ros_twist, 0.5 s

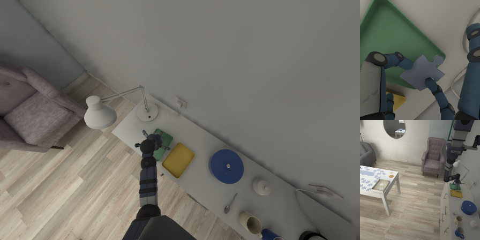R 298 257 121, 25 21 -95, 97 -5 24, 39, tips 0 -28 133, 102 0 138, -1 26 132, -102 0 138. Base. Camera 246 31 926, 30 20 -93, 56 -83 0

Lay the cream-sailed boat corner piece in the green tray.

twist: {linear: {x: 0.010, y: -0.004, z: -0.048}, angular: {x: -0.23, y: 0.31, z: -0.12}}
gripper: {position: 0.024}
thumb: {thumb_x: 0.000, thumb_y: 0.000, thumb_z: 0.000}
index: {index_x: 0.000, index_y: 0.000, index_z: 0.000}
middle: {middle_x: 0.002, middle_y: 0.001, middle_z: -0.001}
ring: {ring_x: 0.000, ring_y: 0.000, ring_z: 0.000}
cmd_vel: {linear: {x: 0.000, y: 0.000}, angular: {z: 0.000}}
